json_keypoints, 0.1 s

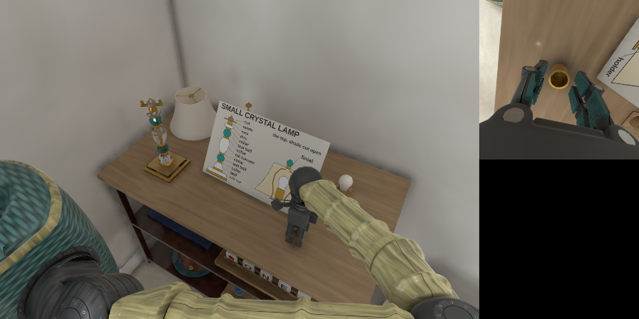R 585 -370 58, 0 0 -100, 99 10 0, 50. Base. Camera 30 -544 943, 58 40 -71, 54 -84 -3
{"arm": {"points": [585.0, -369.8, 177.8, 550.5, -373.3, 57.8, 619.6, -366.1, 57.8]}, "base": [0.0, 0.0, 0.000]}

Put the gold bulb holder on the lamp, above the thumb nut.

{"arm": {"points": [584.0, -369.9, 162.3, 549.7, -373.2, 42.2, 618.8, -366.0, 42.4]}}
